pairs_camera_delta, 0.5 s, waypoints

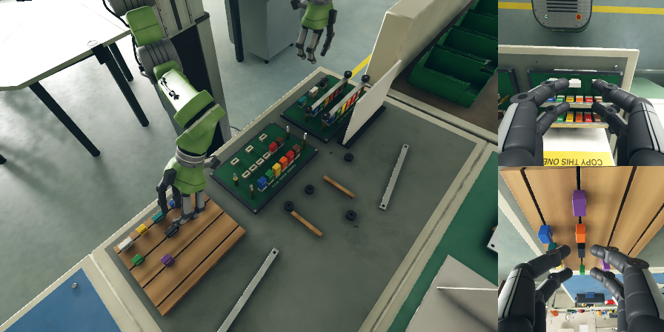R -168 108 621, -31 81 51, 71 55 -44, 25, tips 19 -21 146, 18 20 146, -18 20 146, -18 -21 146. L 196 -343 803, 7 56 82, 69 -62 37, 32, tips 18 24 147, 18 -24 147, -18 -24 147, -18 24 147. Base. Camera 1492, -7 -57 -82

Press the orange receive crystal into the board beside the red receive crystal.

R: position x=+0 y=+5 z=+4 rotation rx=-0.4 ry=-0.1 rz=-0.1 grip=+1 index index_x=+0 index_y=+0 index_z=+0 middle middle_x=+0 middle_y=+0 middle_z=+0 ring ring_x=+0 ring_y=+1 ring_z=+0 | L: position x=+0 y=+0 z=+0 grip=-1 thumb thumb_x=+0 thumb_y=+1 thumb_z=+0 index index_x=+0 index_y=+0 index_z=-1 middle middle_x=+0 middle_y=+0 middle_z=-1 ring ring_x=+0 ring_y=+0 ring_z=-1 | base forward=+0 left=+0 turn_left=+0.0
